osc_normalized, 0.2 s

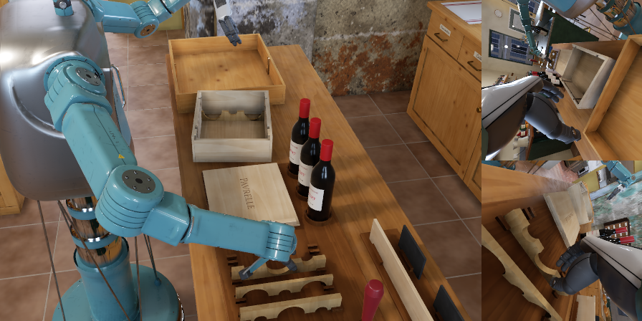R 442 -475 57, 42 -4 -91, 11 99 0, 25, tips 15 27 124, 21 67 125, 4 67 125. L 544 324 245, 45 -13 -88, 28 96 0, 74, tips 15 -3 125, 21 -91 125, 4 -92 125. Base. Camera 117 -1172 924, 23 76 -61, 96 -28 0

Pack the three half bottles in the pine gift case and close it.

[0.039, 0.000, -0.079, 0.000, 0.000, 0.000, 0.44, 0.000, 0.000, 0.000, 0.000, 0.000, 0.000, 0.000, 0.000, 0.000, 0.000, 0.000, 0.000, 0.000, 0.000, 0.000, -0.54, 0.000, 0.000, 0.000, 0.000, 0.000, 0.000, 0.000, 0.000, 0.000, 0.000, 0.000, 0.000]
